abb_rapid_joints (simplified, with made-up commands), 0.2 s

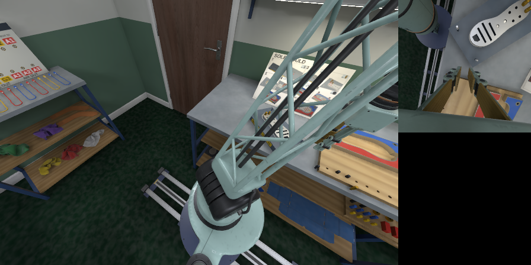R joints 122 16 131 3 33 -133, -237 -438 104, 3 -1 -100, 15 -99 2, 24. Torso joints 21. Base. Camera 23 147 595, 36 -52 -77, -83 -56 0
MoveAbsJ [122.4,15.8,131.2,2.9,33.3,-133.4], v10, fine, tool0;
g_MoveTo 24.4;
Set_torso [20.5];
Set_base [0.0,0.0,0.0];

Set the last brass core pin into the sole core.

MoveAbsJ [127.0,16.7,130.4,0.0,33.2,-128.6], v300, fine, tool0;
